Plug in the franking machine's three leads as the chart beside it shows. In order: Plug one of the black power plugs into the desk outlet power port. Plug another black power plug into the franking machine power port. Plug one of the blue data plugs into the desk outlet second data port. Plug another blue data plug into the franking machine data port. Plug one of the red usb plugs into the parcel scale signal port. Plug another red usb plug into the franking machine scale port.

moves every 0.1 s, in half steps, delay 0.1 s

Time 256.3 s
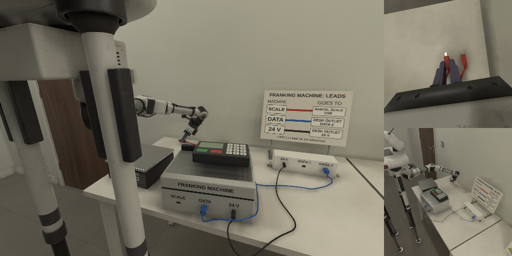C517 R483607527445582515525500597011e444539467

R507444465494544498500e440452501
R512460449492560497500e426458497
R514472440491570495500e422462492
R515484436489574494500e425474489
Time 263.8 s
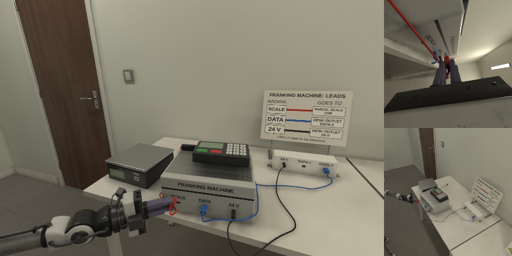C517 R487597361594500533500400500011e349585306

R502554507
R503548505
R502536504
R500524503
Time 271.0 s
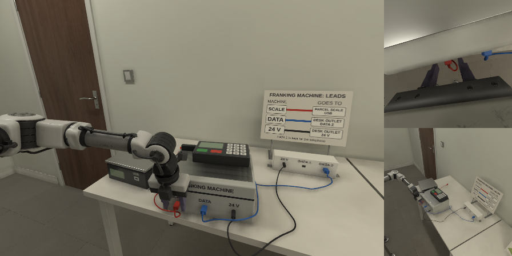C517 R487605370507597522596500473047e393537361

hold
hold
hold
R503502505500500500483
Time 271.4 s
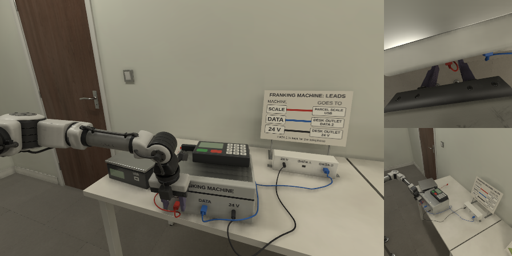C517 R487606371506597521596500473047e394537361

R507504511
R507506513
R504506514
R504504508
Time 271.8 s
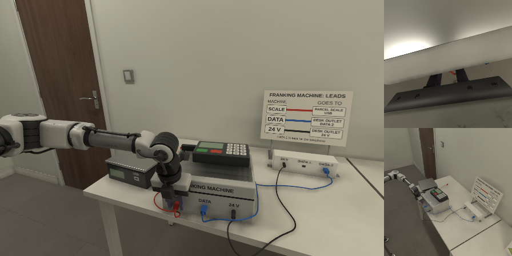C517 R488606372506597521596500473030e395538361

R503506505500500500470
hold
hold
hold
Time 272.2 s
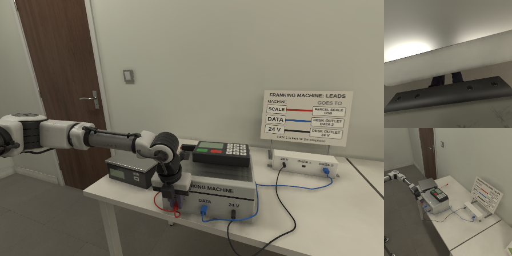C517 R488606373506597523596500474016e395538361

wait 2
R500504500
R500504497
R497504490
R495500483
R493492474
R491482470500500500500e490486500
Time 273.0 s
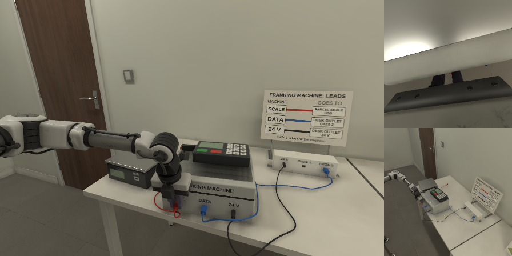C517 R488606373506597523596500474016e394538361

R487462472e486478499
R478452473500500500500e477472497
R462450480499502502500e459468493
R440454496500506500500
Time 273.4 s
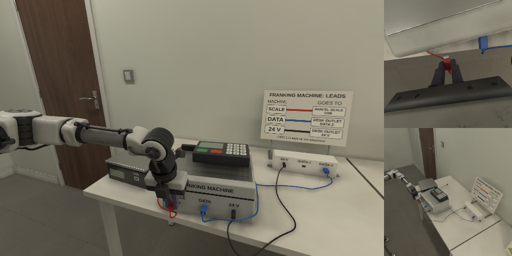C517 R485600366506597523596500473016e391534361

R415468520500508500500
R398478545500510500500e391484460
R401486570499512502500e399488456
R412486586500512500500e418490458
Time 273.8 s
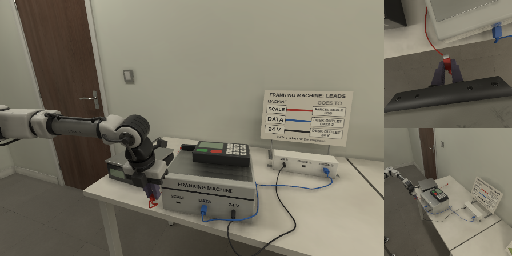C517 R468593369508597523595500468016e374529355

R430488595500512500500
R444488596500510500500
R460494586500508500500
R471502572502506501500e496500499
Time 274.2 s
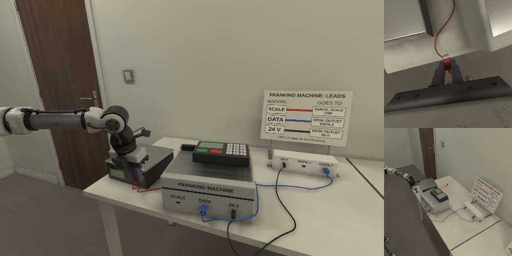C517 R453590388509597521592500460016e361528348

R484508546502504501500e502502501
R495510526e503502502
R499506512
hold
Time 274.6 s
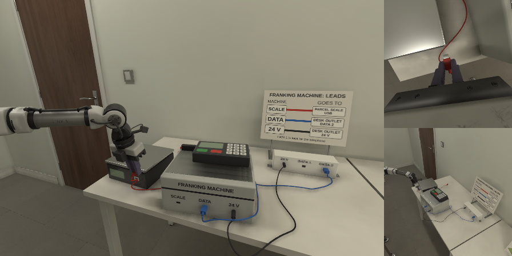C517 R449591399510597521590500457016e361529348

hold
hold
hold
R496506502
R490512503
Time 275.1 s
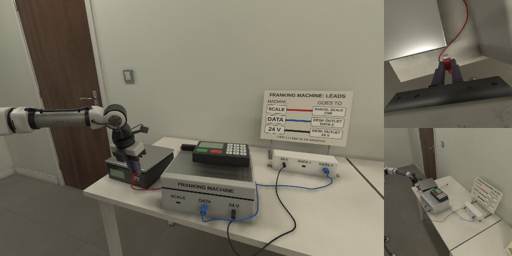C517 R449591399510597521590500457016e361529348

R481522508
R474532510
R466540514
R463542514
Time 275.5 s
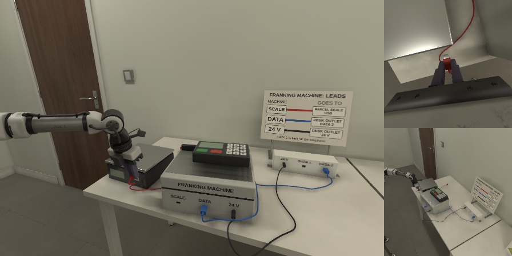C517 R444596401510597521590500457016e359532347

R466540514e481518485
R470536512e483512486
R477526510
R485516506
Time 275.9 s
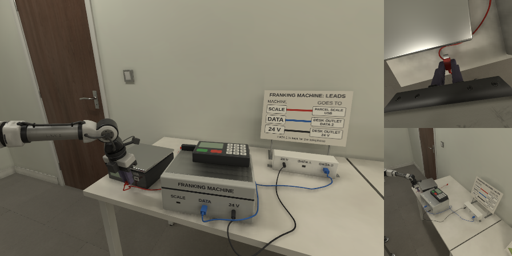C517 R437604403510597521590500457016e356535344

R493506502
R497502500
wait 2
R502500501501500498500
hold
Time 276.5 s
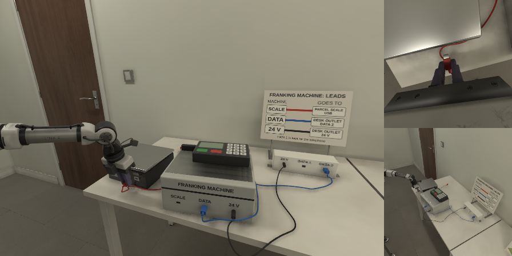C517 R436606404510597521590500457016e355536343

R500500500
hold
hold
R505500504
R512500507502500501500
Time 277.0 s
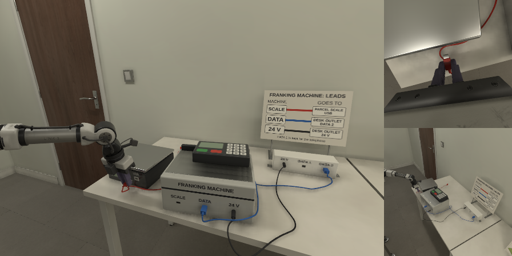C517 R436606404510597521590500457016e355537343

R516500512
R516500515
R513500516
R510500516503500500500
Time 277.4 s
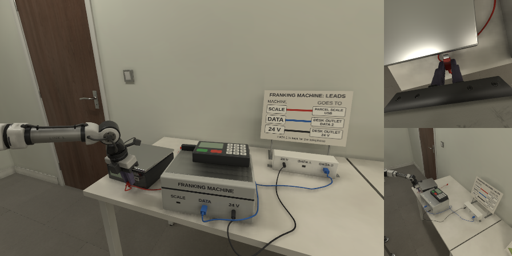C517 R439606406510597522591500457016e357537345

R504500514
R504500511
hold
hold
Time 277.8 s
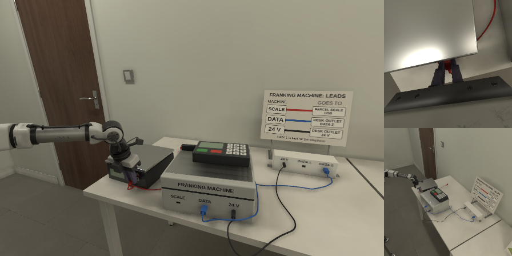C517 R440606408510597522590501457016e359538347

hold
R504498508504500498500
R506498512505500497500
R508500516508498496500
R508500516509498495500
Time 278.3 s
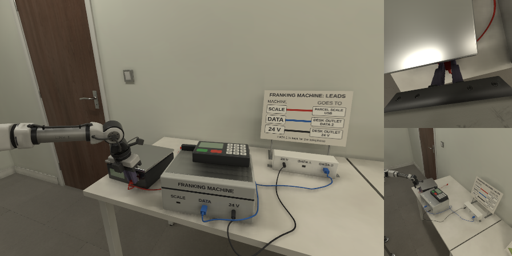C517 R440606409510597522590501457016e360538347

R506500515505502497500
R504498508500504500500e506494505
R504498508496500502500e514488511
R504500508496496502500
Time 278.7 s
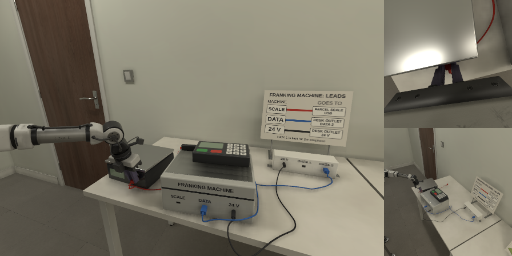C517 R441606410511597523590500457016e360538347

R504500508503498500500
R504500508507500498500
R504500508508502496500
hold
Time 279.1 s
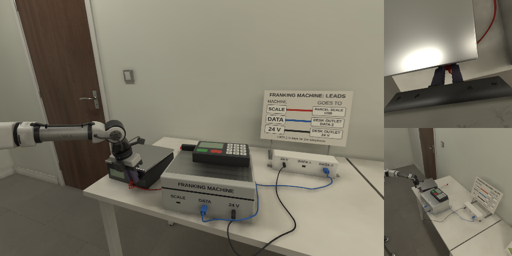C517 R441606410509597522591501458016e361537348

R504500508504500498500
hold
hold
R504500511507498495500
R506500512509498495500
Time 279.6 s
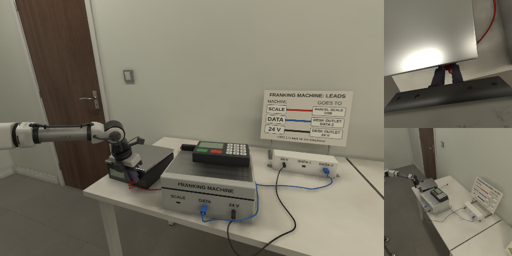C517 R441606410510597523591501458016e360537347

R506500512505502497500
R506500512500504500500
R506500512496502502500
R506500512496496502500
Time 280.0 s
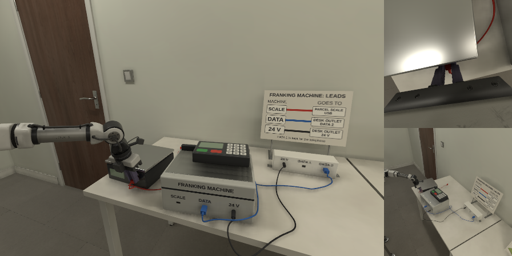C517 R441606410510597523590500457016e360537347

R506500512503498500500
R506500512510500497500
hold
hold
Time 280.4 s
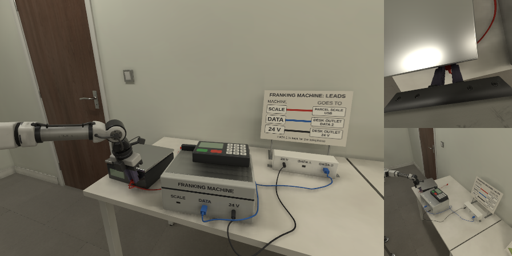C517 R441606410509597521591501458016e361537348

R504500508
R502500504502500497500
R500500500501500498500
R500500497500500500500
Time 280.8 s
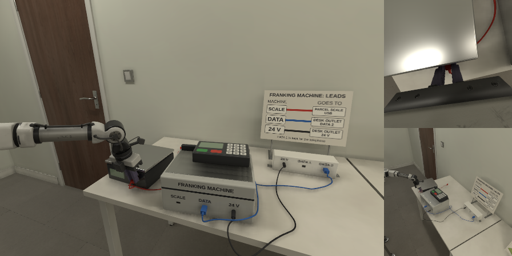C517 R441606410510597522591501458016e361537347

hold
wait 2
R500500500499500502516
hold
hold
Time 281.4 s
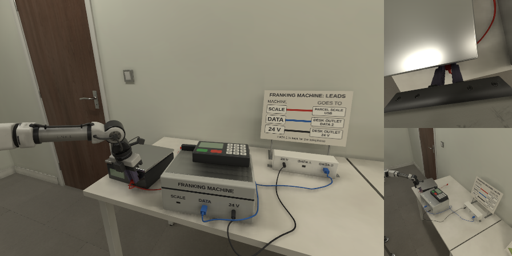C517 R441606410509597522591501458016e361537347

hold
hold
hold
hold
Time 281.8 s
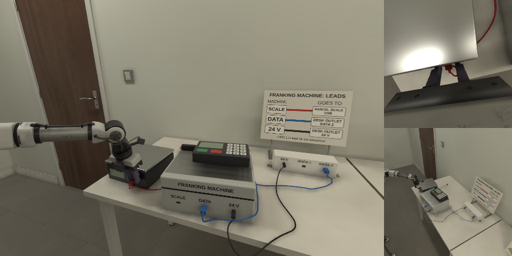C517 R441606410509597522591501458032e361537348

hold
R500494500
R500484500
R500470500e496478499
R498456499500500500506e496472499
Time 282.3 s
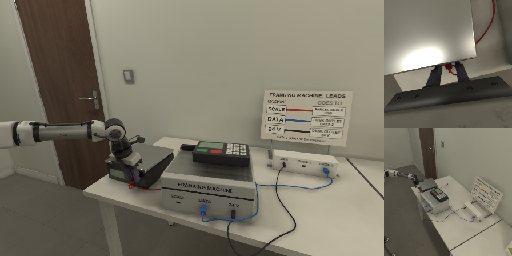C517 R441604410509597522591501458032e361537348

R498432496e494464498
R498410499e494454498
R502388504
R505376509e510436503
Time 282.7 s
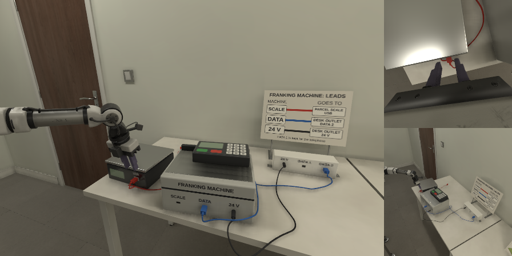C517 R441588409509597522591501458037e360529347

R512386517500502500500e519442508
R517404526500504500500e530452514
R519434528
R515464522500502500500
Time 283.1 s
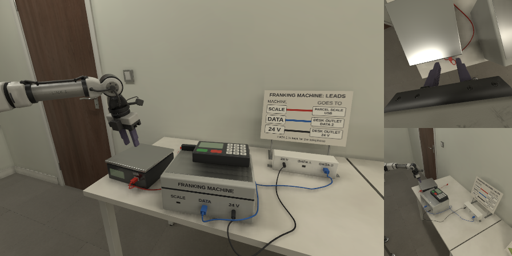C517 R443566413510597522590501456038e363517349

R507486513
hold
R500500500500500500500
hold
B501500500
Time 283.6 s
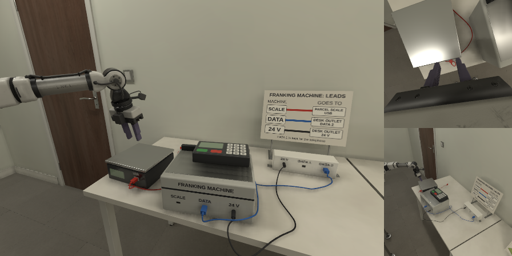C517 R445563415510597522590501456038e366515350

R500500500 B506501499
B516504497
B529506495
B541509493
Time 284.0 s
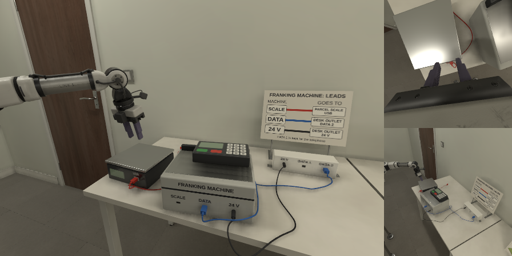C517 R446562419510597522589501455038e367515353

B550510491
B557512489
B563513488
B566514488
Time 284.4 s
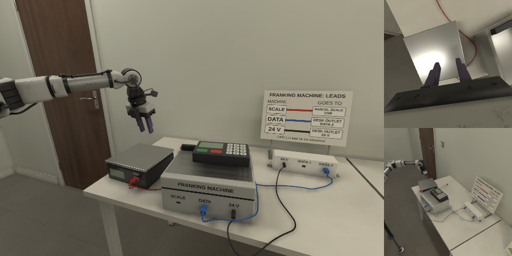C517 R453563439510597522588501453038e372515373

B567514488
B566513488
B562512488
B555511489
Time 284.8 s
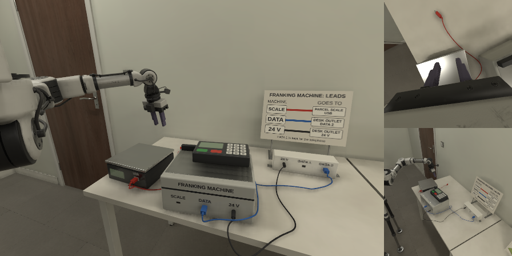C517 R463563466511597521586501450038e379515402

B547510491
B537508493
B526506495
B514503497
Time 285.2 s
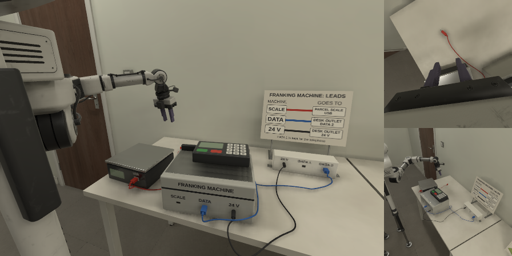C517 R471563483512597520585501448038e386515424

hold
hold
hold
hold
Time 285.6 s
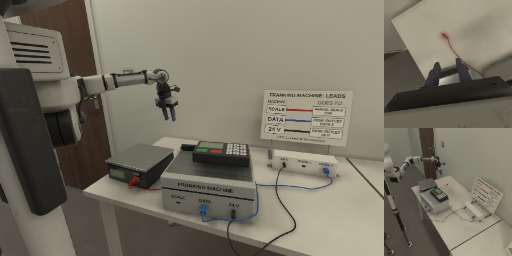C517 R472563484512597521585501447038e387515427

hold
hold
hold
R505508509504492498500
R514516521509482495500
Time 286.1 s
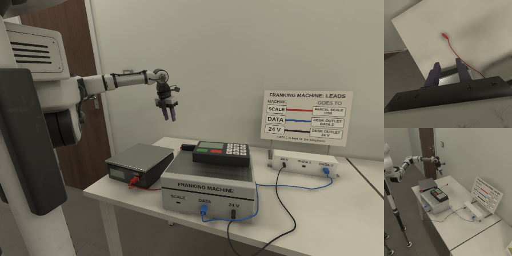C517 R472563485512597521585501447038e387515427

R526532541519464492500
R535546558526448490500
R541560571533438490500e555518523
R541568573535436492500e573522527
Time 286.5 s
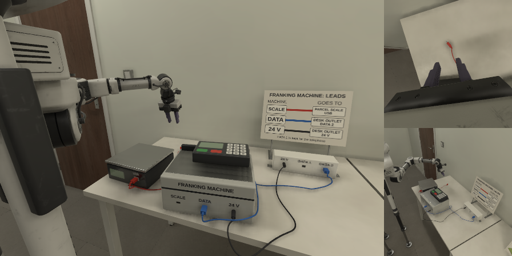C517 R477569493510593535595502469038e391518429

R536576561531446496500e571532523
R525586543522460497500e562544518
R514590524514476498500e540550511
R504586511508488499500e522546505
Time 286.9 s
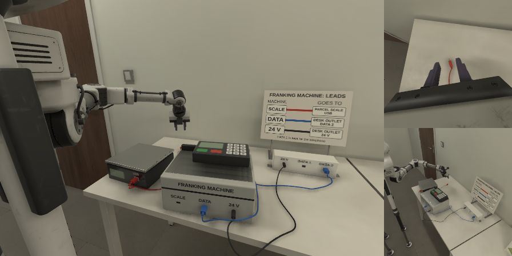C517 R484584505496584554600500507038e406525434

R500566503
R500544500
R501520498
hold
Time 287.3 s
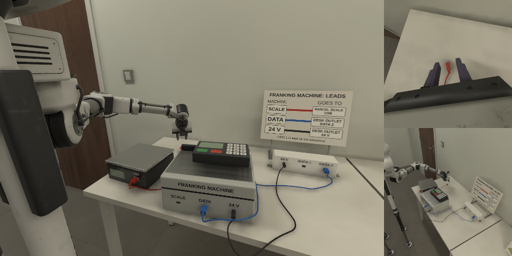C517 R484598507493582557599500513038e409532435

R500500500
hold
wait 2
R497516498500500500494
R491536495
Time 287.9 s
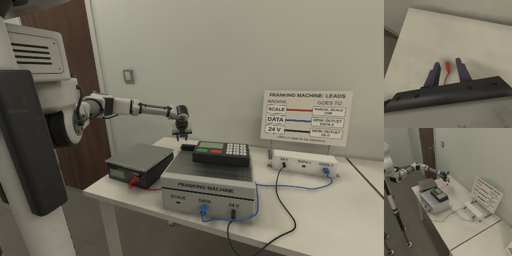C517 R484599507493582557599500512038e409533435

R489554494
R489560494e501528498
R494550495e506522499
R498536499e506516499
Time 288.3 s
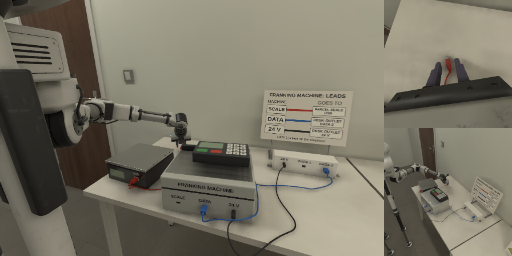C517 R482610506493582557599500513032e408538434

R501522498
R501514498
R500506500
hold
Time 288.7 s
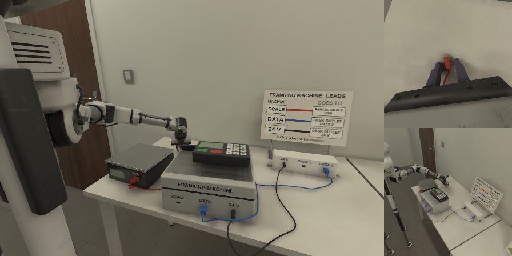C517 R482614505493582557599500513032e409541434

hold
R500502500500500500468
hold
hold
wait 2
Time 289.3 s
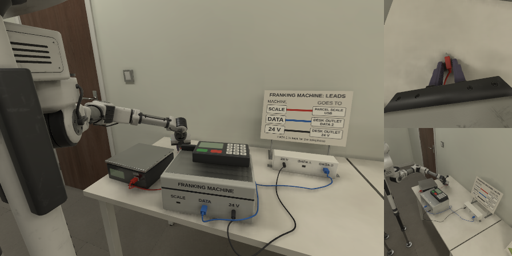C517 R482614505493582557599500513015e409541434

hold
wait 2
R500496500
R500486500
R499468502
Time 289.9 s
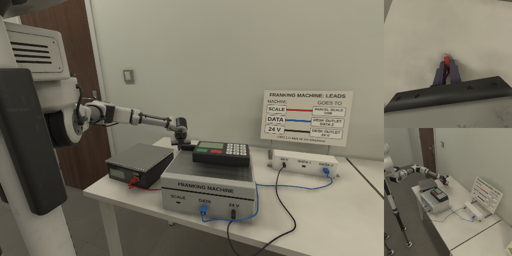C517 R482614505493582557599500512011e409541434

R500450497
R501436486497504500500e484462500
R502430468494510501500e476452499
R502434443489516501500
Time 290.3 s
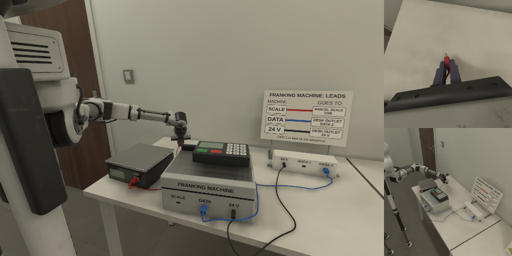C517 R482605504494582557599500511011e406536434

R503446418485520503500
R505458400480526502500
R505470387479528501500
R503474380479528501500
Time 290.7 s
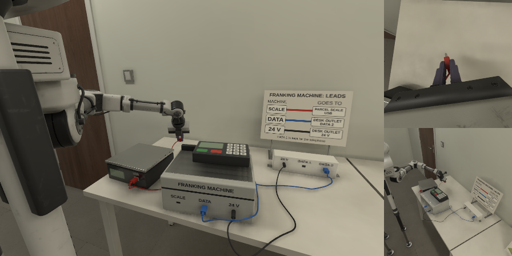C517 R483593489500587549600501497011e398528432

R505474381479526501500e469470488
R505476394483522502500e475466490
R504480411489516501500e488476493
R501490437492510501500e491494495
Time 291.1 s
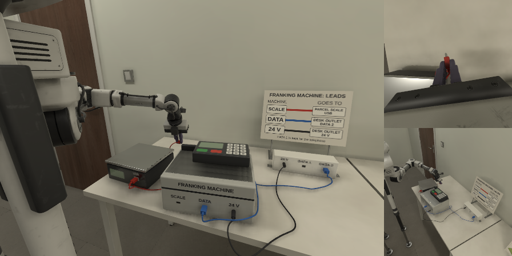C517 R484588465508593537598501479011e391523430

R500492462e497494498
R502496481
R501500493
hold
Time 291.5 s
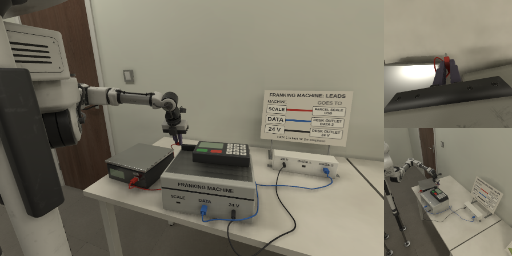C517 R484586456509594533597500474011e390522429

hold
B496500500
B485500500
B470500500
